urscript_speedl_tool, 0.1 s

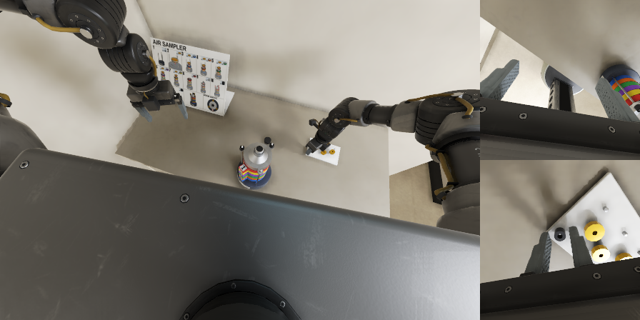R 358 724 363, 0 100 0, 81 0 59, 27. L -245 435 348, 0 100 0, 99 0 10, 110. Base. Camera 752, 0 92 40, 100 0 0

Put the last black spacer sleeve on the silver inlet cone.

speedl(in_tool([0.000, 0.000, 0.000, 0.00, 0.00, 0.00]), a=5) # right
rq_move(255) # right
speedl(in_tool([0.000, 0.000, 0.000, 0.00, 0.00, 0.00]), a=5) # left
rq_move(0) # left
set_base([0.000, 0.000, 0.00])
